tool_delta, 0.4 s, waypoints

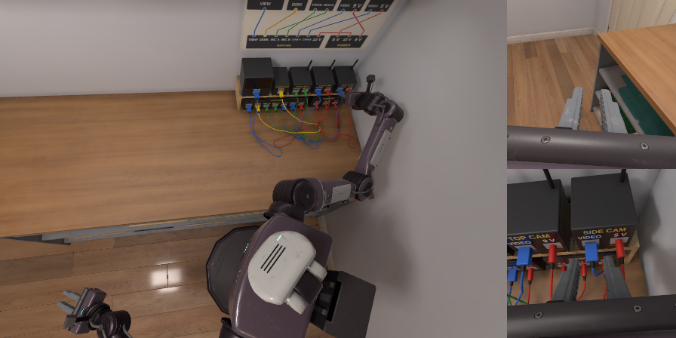R 541 955 699, -9 71 70, 99 0 13, 29. L -457 964 -112, -87 42 27, 30 0 95, 21. Base. Camera 1149, 12 94 32, 99 -12 0

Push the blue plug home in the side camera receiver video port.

R499500506500500500500 L500500500 B500500500
